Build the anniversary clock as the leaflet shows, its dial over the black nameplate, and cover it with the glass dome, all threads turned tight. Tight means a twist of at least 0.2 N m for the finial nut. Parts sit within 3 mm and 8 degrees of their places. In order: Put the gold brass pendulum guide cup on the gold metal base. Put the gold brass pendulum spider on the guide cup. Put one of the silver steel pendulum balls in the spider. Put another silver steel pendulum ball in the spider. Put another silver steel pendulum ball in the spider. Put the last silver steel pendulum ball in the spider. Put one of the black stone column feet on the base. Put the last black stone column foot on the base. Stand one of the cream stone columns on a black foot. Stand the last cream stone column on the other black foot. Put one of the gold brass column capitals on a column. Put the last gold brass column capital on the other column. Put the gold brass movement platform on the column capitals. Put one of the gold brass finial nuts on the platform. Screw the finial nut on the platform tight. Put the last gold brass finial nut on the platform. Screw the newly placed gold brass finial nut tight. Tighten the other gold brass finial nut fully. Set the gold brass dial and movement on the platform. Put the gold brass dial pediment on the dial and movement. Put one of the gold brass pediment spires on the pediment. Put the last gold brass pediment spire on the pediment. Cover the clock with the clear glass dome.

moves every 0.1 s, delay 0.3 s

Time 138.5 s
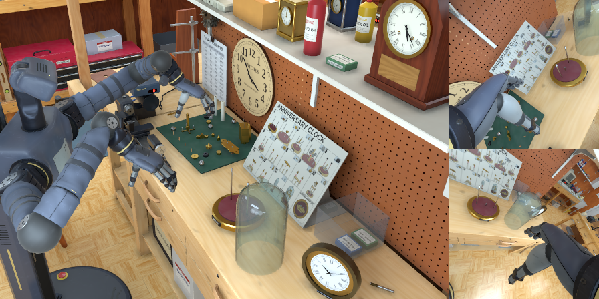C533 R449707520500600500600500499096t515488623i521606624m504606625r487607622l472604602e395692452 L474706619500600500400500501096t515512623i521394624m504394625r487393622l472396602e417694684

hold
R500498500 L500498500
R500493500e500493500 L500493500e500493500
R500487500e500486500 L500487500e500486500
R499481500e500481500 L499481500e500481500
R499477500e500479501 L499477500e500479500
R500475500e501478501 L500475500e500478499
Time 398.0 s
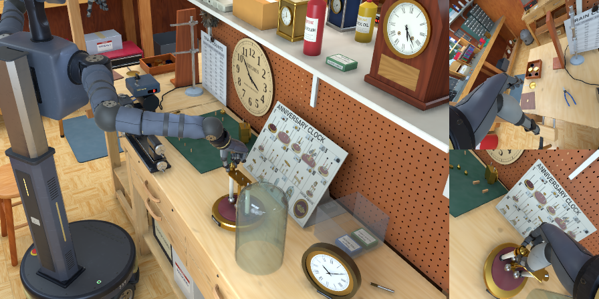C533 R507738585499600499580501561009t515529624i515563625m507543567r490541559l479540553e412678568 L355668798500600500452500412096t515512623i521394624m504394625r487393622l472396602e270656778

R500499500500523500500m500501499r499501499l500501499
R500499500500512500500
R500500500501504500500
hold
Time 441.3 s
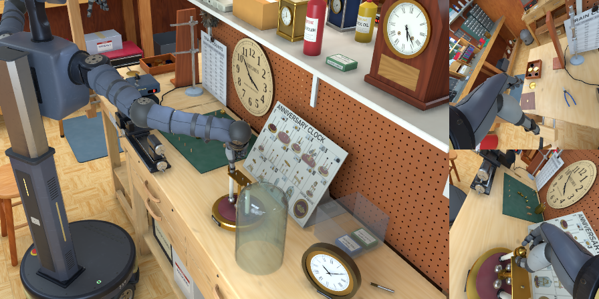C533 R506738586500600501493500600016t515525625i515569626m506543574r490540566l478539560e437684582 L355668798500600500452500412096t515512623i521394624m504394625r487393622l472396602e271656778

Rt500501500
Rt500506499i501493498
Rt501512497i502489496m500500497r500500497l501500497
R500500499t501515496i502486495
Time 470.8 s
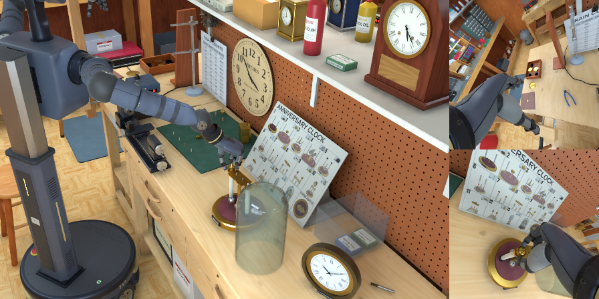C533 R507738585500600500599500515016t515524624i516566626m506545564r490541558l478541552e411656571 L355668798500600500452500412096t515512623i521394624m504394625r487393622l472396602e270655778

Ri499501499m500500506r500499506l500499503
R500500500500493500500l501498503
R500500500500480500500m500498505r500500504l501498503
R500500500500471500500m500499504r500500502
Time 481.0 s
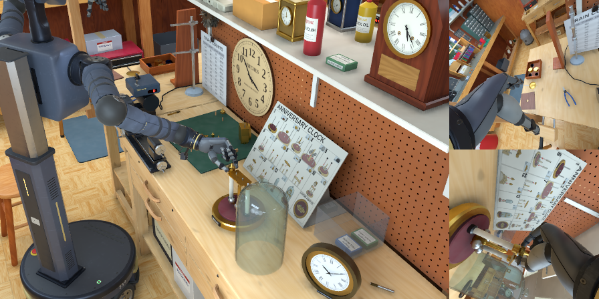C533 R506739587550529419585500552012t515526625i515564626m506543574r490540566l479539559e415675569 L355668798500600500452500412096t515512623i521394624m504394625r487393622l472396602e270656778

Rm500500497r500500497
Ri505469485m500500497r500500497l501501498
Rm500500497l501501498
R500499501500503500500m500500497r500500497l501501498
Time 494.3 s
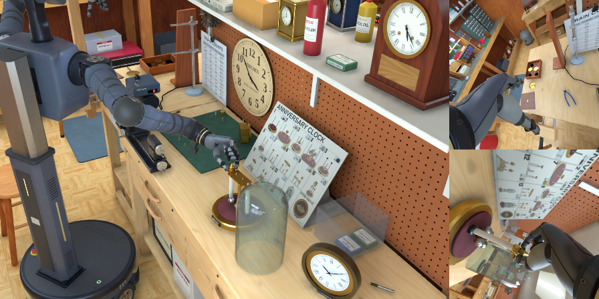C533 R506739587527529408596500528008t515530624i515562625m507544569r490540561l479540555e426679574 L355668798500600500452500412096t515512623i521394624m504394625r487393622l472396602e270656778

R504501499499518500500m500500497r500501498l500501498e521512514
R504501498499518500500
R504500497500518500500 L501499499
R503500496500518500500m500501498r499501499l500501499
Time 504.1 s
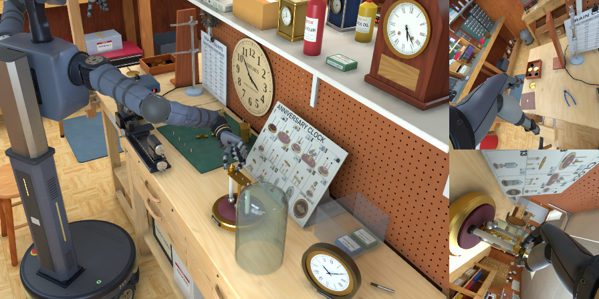C533 R507739587478529407597500477013t515526625i515564625m507545563r490542556l478541551e445684588 L355668798500600500452500412096t515512623i521394624m504394625r487393622l472396602e270656778

Rt500501500m499500506r500499506
Rt500502500m499500506l501500502
Rm500500502r500500504
Rm500500502r500500502
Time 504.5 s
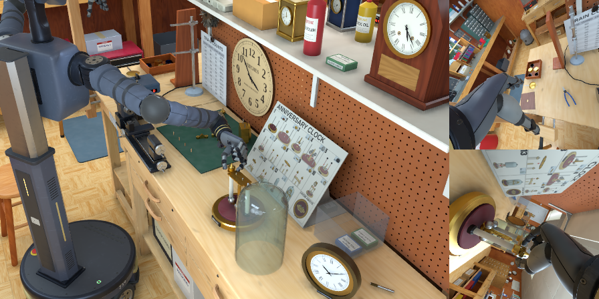C533 R507739587478529407597500477018t515523624i515569625m507544568r490541560l478540555e445684588 L355668798500600500452500412096t515512623i521394624m504394625r487393622l472396602e270656778

Rm500500502r500500502l500500502
R499496500t500499500i500501500r500500502
R499490500l500500502
R500487501t500496500i500504500
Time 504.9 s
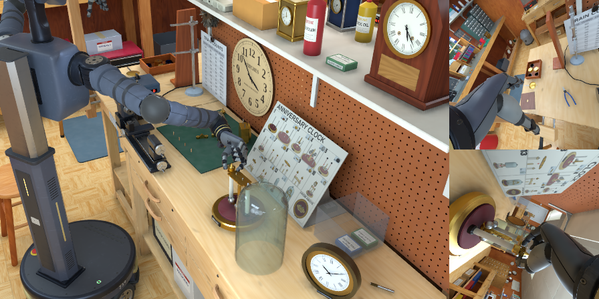C533 R507739587478529407597500477016t515525624i515569625m506544572r490540564l479539557e445684588 L355668798500600500452500412096t515512623i521394624m504394625r487393622l472396602e270656778

R500487503501500500500l500500501
R499490508502499500500
R498496515503498500500
R498502526505496500500
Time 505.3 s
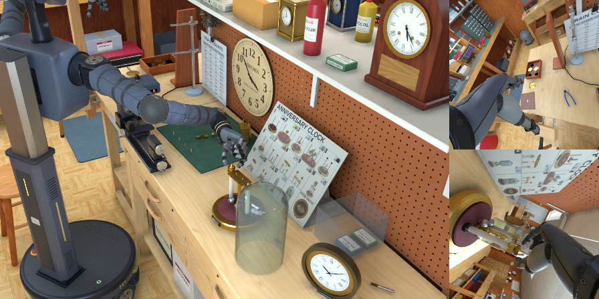C533 R507735587478530407597500477020t515522624i516571625m506544574r490540566l479539559e444684587 L355668798500600500452500412096t515512623i521394624m504394625r487393622l472396602e270656778

R498504539508494500500
R497505547510493501500
R496505551511493501500
R496506551511493501500
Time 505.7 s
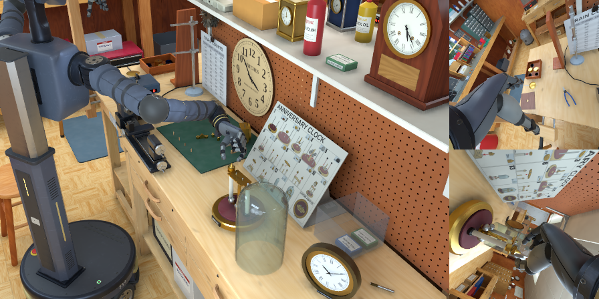C533 R507735596483536408598501482022t515521624i516573625m506544574r490540566l478539559e444684587 L355668798500600500452500412096t515512623i521394624m504394625r487393622l472396602e270656778

R497506551511493501500
R497506551512493501500
R496506551512493501500
R496506551511493501500
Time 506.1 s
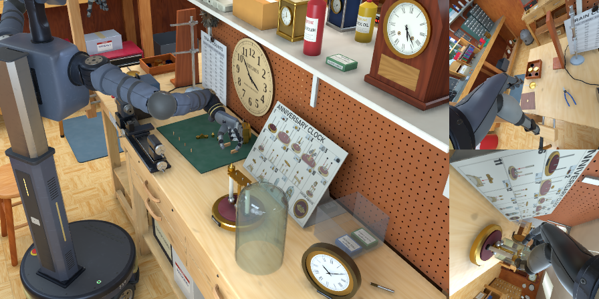C533 R506738619492550414600504494022t515521624i516573625m506544574r490540566l478539559e450684594 L355668798500600500452500412096t515512623i521394624m504394625r487393622l472396602e270656778

R497506551511493502500
R497507551512493502500
R497507551512493502500
R497507550511493502500
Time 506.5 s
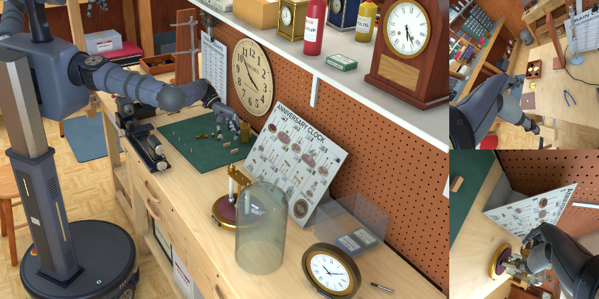C533 R504741645501566425600506507022t515521624i516573625m506544574r490540566l478539559e458681606 L355668798500600500452500412096t515512623i521394624m504394625r487393622l472396602e270656778

R497507550511493502500
R497507551512492502500
R497507551512492502500e509495525
R497507549511493503500e507494528
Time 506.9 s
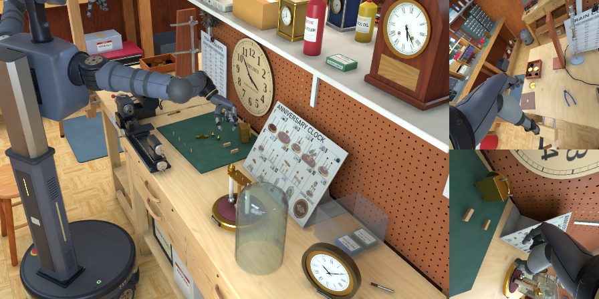C533 R503745668506578437598507519022t515521624i516573625m506544574r490540566l478539559e464679618 L355668798500600500452500412096t515512623i521394624m504394625r487393622l472396602e270656778

R498508550511493503500e506495528
R498508550511493503500e505496526
R497507550511492503500
R498507550511492503500
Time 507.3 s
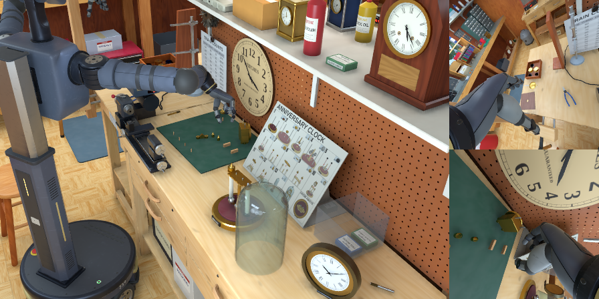C533 R502748688509586450595507530022t515521624i516573625m506544574r490540566l478539559e467678627 L355668798500600500452500412096t515512623i521394624m504394625r487393622l472396602e270655778

R498509550512493504500
R497509550512493504500
R497508550511493503500
R498508550511492503500e499504528
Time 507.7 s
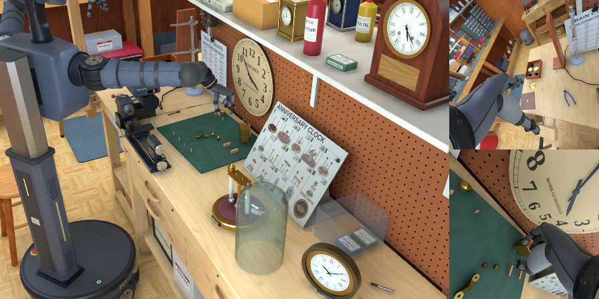C533 R501752711509594466591506541022t515521624i516573625m506544574r490540566l478539559e469677640 L355668798500600500452500412096t515512623i521394624m504394625r487393622l472396602e270656778

R498509549511492504500e498503529
R499509548511493504500
R499510547510493504500
R499508540509494503500
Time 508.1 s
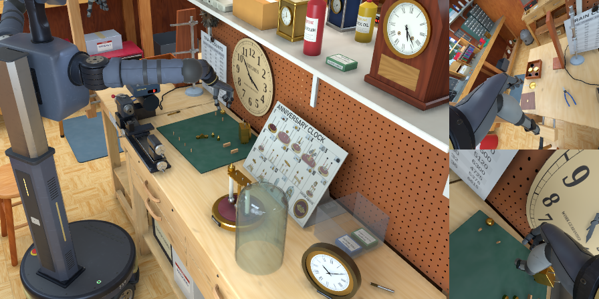C533 R500757737506599485584503553022t515521624i516573625m506544574r490540566l478539559e469679656 L355668798500600500452500412096t515512623i521394624m504394625r487393622l472396602e270656778

R499506528507495502500
R500507517504497502500
R501510509502498501500
R500513505
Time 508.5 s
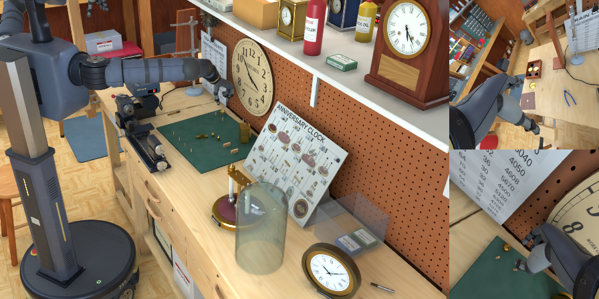C533 R499760754502600497580501560022t515521624i516573625m506544574r490540566l478539559e467682665 L355668798500600500452500412096t515512623i521394624m504394625r487393622l472396602e270656778

R500514502501500500500
R500511500
R500505499
hold
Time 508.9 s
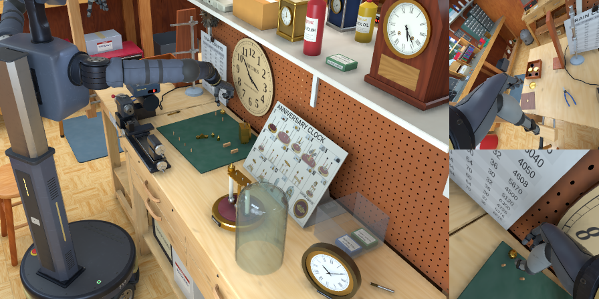C533 R499766758500600500578500563022t515521624i516573625m506544574r490540566l478539559e465687670 L355668798500600500452500412096t515512623i521394624m504394625r487393622l472396602e270656778

hold
R500500500
R500501500
R500506500
R500511500
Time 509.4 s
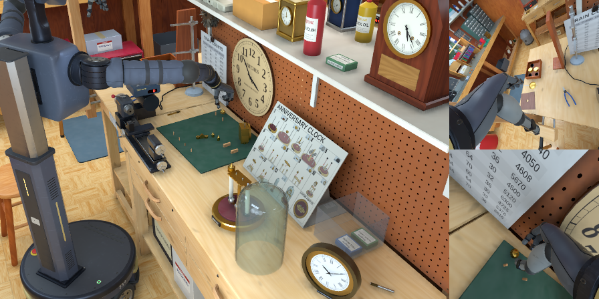C533 R499767758500600500578500562022t515521624i516573625m506544574r490540566l478539559e465687670 L355668798500600500452500412096t515512623i521394624m504394625r487393622l472396602e270656778

R500515500
R500515500
R500514500e497503505
R500512500
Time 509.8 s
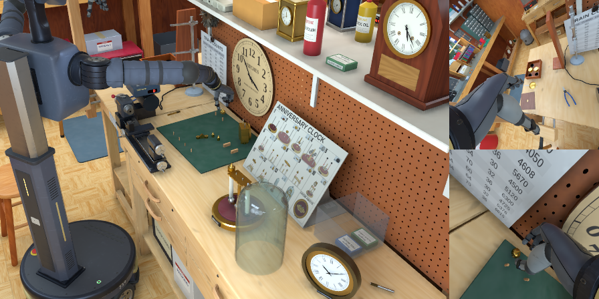C533 R499771758500600500578500562022t515521624i516573625m506544574r490540566l478539559e465690671 L355668798500600500452500412096t515512623i521394624m504394625r487393622l472396602e270656778

R500507500
hold
hold
Rt500505500i499496500
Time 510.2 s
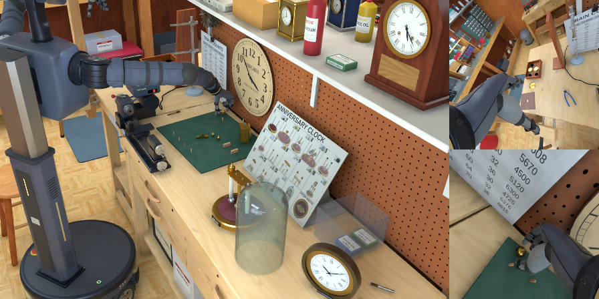C533 R499776759500600500578500562022t515521624i516573625m506544574r490540566l478539559e464691673 L355668798500600500452500412096t515512623i521394624m504394625r487393622l472396602e270655778

hold
Ri499495500
Rt500504500i500495500
Rt500504500i500495500
Ri500494500
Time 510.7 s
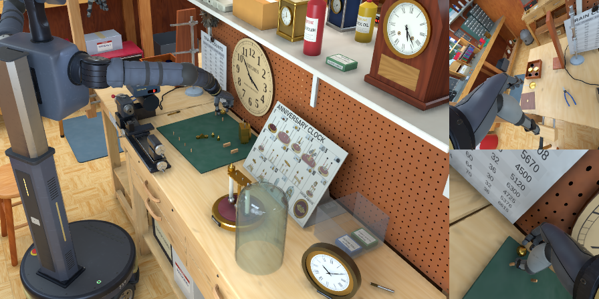C533 R499776758500600500578500562019t515523624i515570625m506544574r490540566l478539559e464691673 L355668798500600500452500412096t515512623i521394624m504394625r487393622l472396602e270656778

Rt500504500i500494500
Rt500505500i501494500
Rt501503499i501496499
Rt501509498i502491497m500500498r500500498l501500499
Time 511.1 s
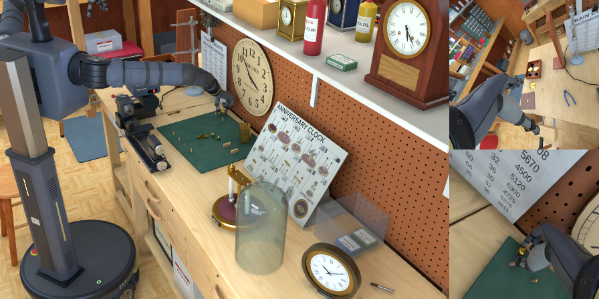C533 R499776758500600500578500562013t515526624i515564626m506544574r490540566l478539559e464691673 L355668798500600500452500412096t515512623i521394624m504394625r487393622l472396602e270656778

Rt501515496i502486495m500500497r500500497l501500497
Rt501516495i502484494
R499499500t501516495i502483494m500500497r500500497
R500496500t502515496m500500497r500500497l500500498
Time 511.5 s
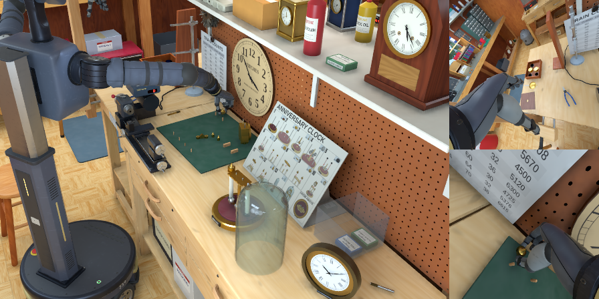C533 R499776758500600500578500562011t515527624i516563626m506544573r490540565l479539559e464691673 L355668798500600500452500412096t515512623i521394624m504394625r487393622l472396602e270656778

R500492500t501512497i502484495m500500497l500500498
R500487500t501511498i502486496m500500497r500500497l501501498
R500485500t500507499i501491498m500500497r500500497l501501498
R500485500i501493498m500500497l500501498
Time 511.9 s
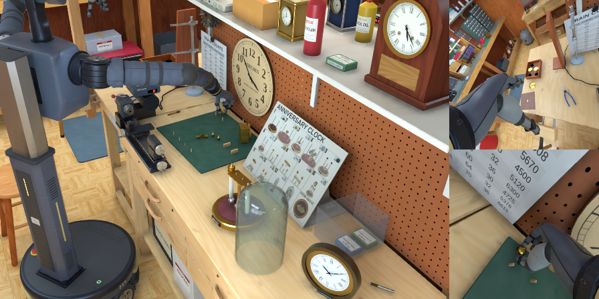C533 R499776758500600500578500562009t515529624i515563625m506544569r490540561l479540555e464691673 L355668798500600500452500412096t515512623i521394624m504394625r487393622l472396602e270656778

R500489500t501508498m500500497r500501498
Rm500501498
R500498500
Rr499502499
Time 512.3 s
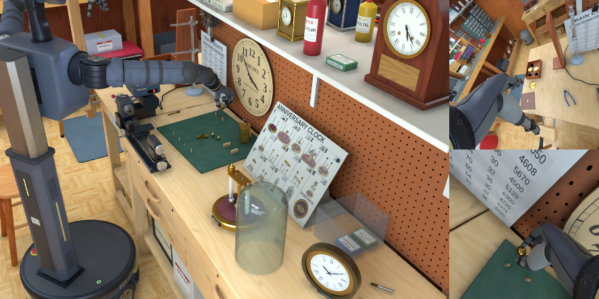C533 R499770758500600500578500562011t515527625i515562626m507544566r491540559l479541553e465689671 L355668798500600500452500412096t515512623i521394624m504394625r487393622l472396602e270656778

hold
R500496500
R500490500
R500486498
R500485495
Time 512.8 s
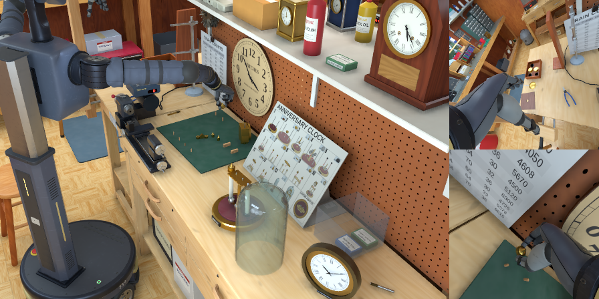C533 R499769758500600500578500562011t515528624i515562626m507545564r490542557l479541552e465688670 L355668798500600500452500412096t515512623i521394624m504394625r487393622l472396602e270656778

R500487490
R502491483500501500500
R503493471
R505491458500502500500e507489460
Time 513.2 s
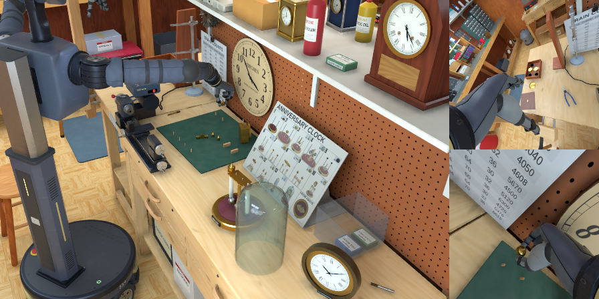C533 R499764758500600500578500562011t515528624i515562626m507545564r490543557l479541552e466686668 L355668798500600500452500412096t515512623i521394624m504394625r487393622l472396602e270656778

R506488450500502500500t501508498i501491498
R505488447500502500500
R505488446500502500500t501510498i502490497m500500499l500501499
R506488447500502501500t501512497i502488496r500500499
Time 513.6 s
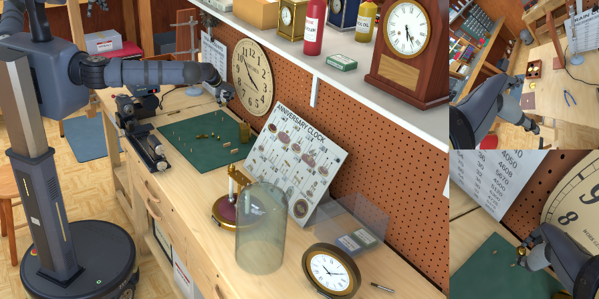C533 R501760745501600500579500561011t515528624i515562626m507545564r490543557l479541552e469682655 L355668798500600500452500412096t515512623i521394624m504394625r487393622l472396602e270656778

R506489447500503501500t501513497i502487496
R505489447t501515496i502486495m500500499r500501499l500500499
R506488447499502500500t501514496i502488496
R506488447500502500500t501515496i502486496
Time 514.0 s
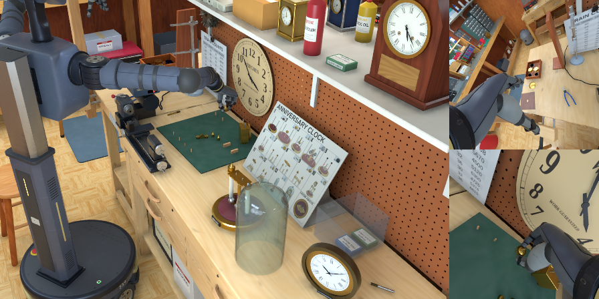C533 R503754721501600501581499558011t515527624i516562626m507545564r490543557l478542552e468680632 L355668798500600500452500412096t515512623i521394624m504394625r487393622l472396602e270656778

R505489447500502500500t501510498i501491498
R506489447500502500500t501507498i501493498e473504457
R506489447500503500500m500500501r500499500l501500501e473506461
R506489447r500499501e470505462
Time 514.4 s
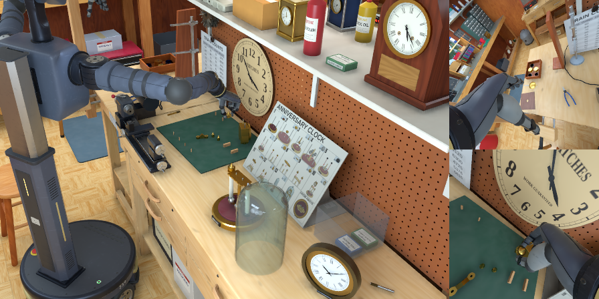C533 R506749698501600501583499555010t515528624i515562625m507545563r490543556l478542551e460680610 L355668798500600500452500412096t515512623i521394624m504394625r487393622l472396602e270656778

R505489446499502500500e470505467
R505489447499503500500
R506489447
R506489446500502501500
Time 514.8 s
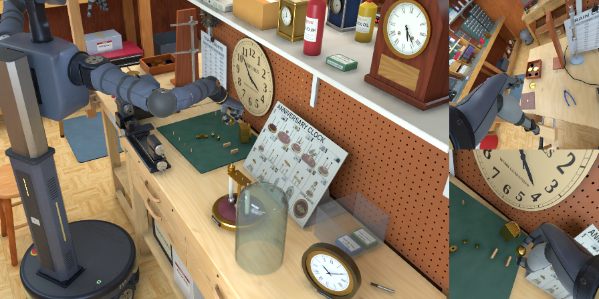C533 R509745674501600501585498552011t515527624i515562626m507545563r490543556l478542551e448682591 L355668798500600500452500412096t515512623i521394624m504394625r487393622l472396602e270656778

R506489447500503500500e472502480
R506489447500503500500e474502483
R506489447500502500500e476503486
R506490446500502500500
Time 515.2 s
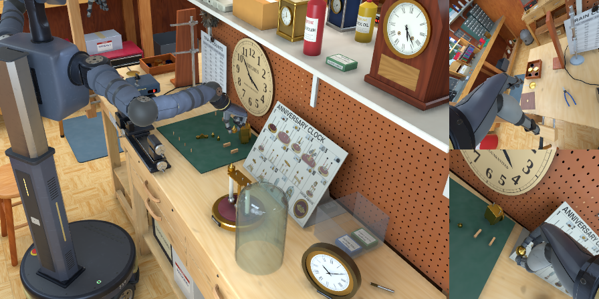C533 R511740650501600501587499549011t515527624i515562626m507545564r490542557l479542552e435682580 L355668798500600500452500412096t515512623i521394624m504394625r487393622l472396602e270656778

R506490446500502500500
R506490446500502500500
R506490447500503500500
R506490447t500508499i501491498e490504496
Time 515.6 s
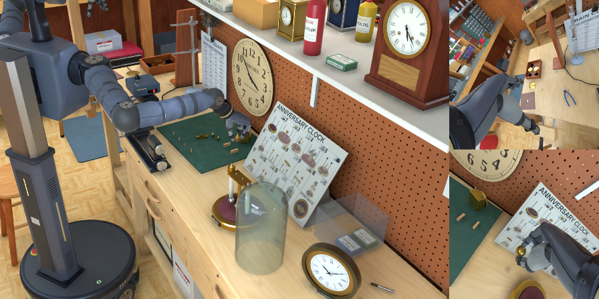C533 R514735627502600501589498546011t515527624i515562626m507545564r490542557l479542552e424684573 L355668798500600500452500412096t515512623i521394624m504394625r487393622l472396602e270655778

R506490447500502500500i501492498e494506498
R506490447500503500500e498506500
R506490447499503500500e502502501
R506490447499502500500e506500503
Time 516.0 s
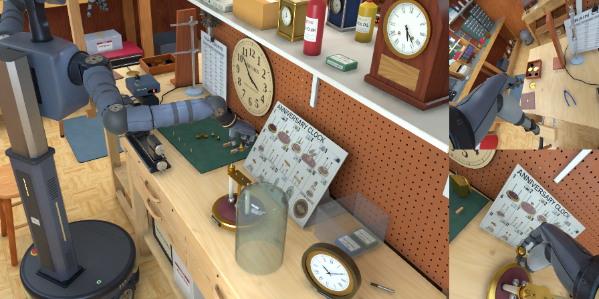C533 R516731603501600501590498543011t515527624i515562626m507545564r490542557l479542552e418684570 L355668798500600500452500412096t515512623i521394624m504394625r487393622l472396602e270656778

R505491452500502500500e508499504
R504493462t501510497i502490497e509496504
R503497472499501500500t501512497i502488496r500501499l500500499
R502502482t501513496i502487495m500500499
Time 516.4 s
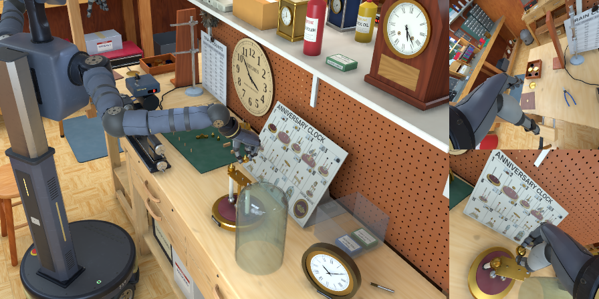C533 R519726579501600501592498540011t515527625i515562626m507545564r490542557l479542552e419686571 L355668798500600500452500412096t515512623i521394624m504394625r487393622l472396602e270656778

R501509489t501511497i501489496
R501515495t501507498i501493498
R501518498m500500501
R500519499500501499500l500500501
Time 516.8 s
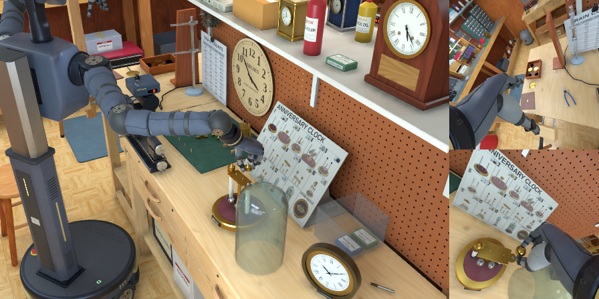C533 R520725566501600501592498538010t515528624i515562625m507545563r490543556l478542551e422685572 L355668798500600500452500412096t515512623i521394624m504394625r487393622l472396602e270656778

R500514500r500499501
R499506501
hold
hold
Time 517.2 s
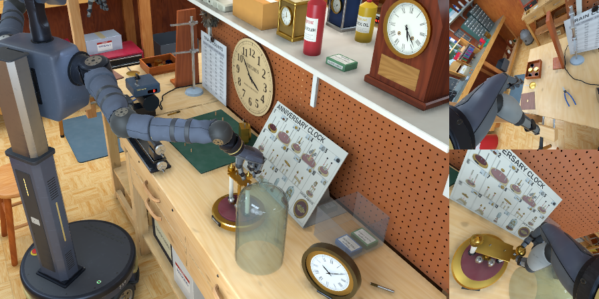C533 R521733564502600501593498538011t515527624i515562625m507545563r490543556l478542551e423689573 L355668798500600500452500412096t515512623i521394624m504394625r487393622l472396602e270656778

R500500500
hold
R500501499
R500502499
